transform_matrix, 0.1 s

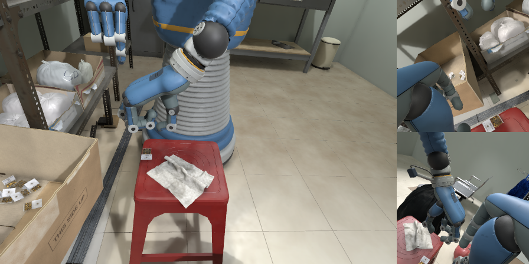R 487 -286 450, 24 11 -97, 95 18 25, 10, tips 26 49 198, 29 100 200, 11 70 120, -19 65 107. L 644 -185 285, 0 0 -100, -3 100 0, 18, tips 30 -44 176, 31 -106 178, 10 -70 119, -19 -65 106. Camera 1213 -125 700, -80 12 -58, 7 99 11
right matrix: -0.201 0.950 0.237 0.487 0.978 0.179 0.111 -0.286 0.062 0.254 -0.965 0.450; gripper: 0.010; thumb: 0.026 0.049 0.198; index: 0.029 0.100 0.200; middle: 0.011 0.070 0.120; ring: -0.019 0.065 0.107
left matrix: -0.999 -0.033 0.002 0.644 -0.033 0.999 0.003 -0.185 -0.002 0.003 -1.000 0.285; gripper: 0.018; thumb: 0.030 -0.044 0.176; index: 0.031 -0.106 0.178; middle: 0.010 -0.070 0.119; ring: -0.019 -0.065 0.106

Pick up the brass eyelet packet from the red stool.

right matrix: -0.201 0.950 0.237 0.487 0.978 0.179 0.111 -0.286 0.063 0.254 -0.965 0.437; gripper: 0.011; thumb: 0.027 0.049 0.198; index: 0.028 0.101 0.200; middle: 0.010 0.070 0.120
left matrix: -0.999 -0.033 0.001 0.644 -0.033 0.999 0.003 -0.185 -0.002 0.003 -1.000 0.271; gripper: 0.017; index: 0.031 -0.106 0.179; middle: 0.010 -0.070 0.120
